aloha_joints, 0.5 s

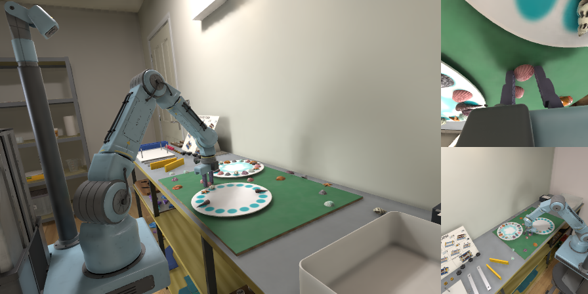R joints -44 36 -22 108 8 46 64, 491 231 863, 0 0 -100, -91 -42 0, 31. Torso joints 466. Camera 58 -699 1221, 46 86 -20, 87 -49 -9
[-0.764, 0.635, -0.377, 1.885, 0.142, 0.800, 1.114, 0.42, 0.466]

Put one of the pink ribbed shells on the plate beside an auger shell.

[-0.762, 0.501, -0.438, 1.986, 0.093, 0.838, 1.124, 0.29, 0.466]
